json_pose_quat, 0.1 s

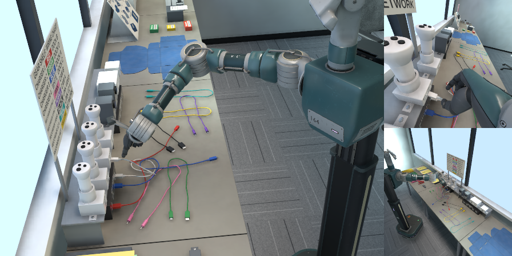R 518 -526 170, 34 -27 -90, -61 -79 0, 13, tips 13 28 124, 15 68 126, 7 44 65, -10 42 59, -22 41 53. Base. Camera 1038 721 1168, -45 -69 -57, -82 58 -5
{"arm": {"position": [0.518, -0.526, 0.170], "rotation": [0.074, 0.923, -0.315, 0.210], "gripper": 0.013, "thumb": [0.013, 0.028, 0.124], "index": [0.015, 0.068, 0.126], "middle": [0.007, 0.044, 0.065], "ring": [-0.010, 0.042, 0.059], "little": [-0.022, 0.041, 0.053]}, "base": [0.000, 0.000, 0.000]}

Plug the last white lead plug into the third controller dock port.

{"arm": {"position": [0.508, -0.519, 0.171], "rotation": [0.062, 0.938, -0.267, 0.213], "gripper": 0.015, "thumb": [0.015, 0.026, 0.124], "index": [0.015, 0.069, 0.126], "middle": [0.007, 0.044, 0.071], "ring": [-0.010, 0.041, 0.064], "little": [-0.022, 0.040, 0.056]}}
